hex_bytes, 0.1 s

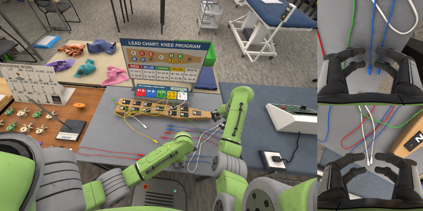R 360 674 350, 0 100 0, -52 0 85, 20, tips 19 -18 131, 18 18 130, -18 18 130, -18 -17 130. L 103 779 176, 0 100 0, 14 0 -99, 19, tips 19 18 130, 18 -18 131, -18 -18 131, -18 17 131. Base. Camera 1545, 0 82 58, 100 0 0

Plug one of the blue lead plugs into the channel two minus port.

800800800800800800D8C8008008008008008008008008008008008007EB7FF819800800800D91800800800800800800800800800800800800800800800
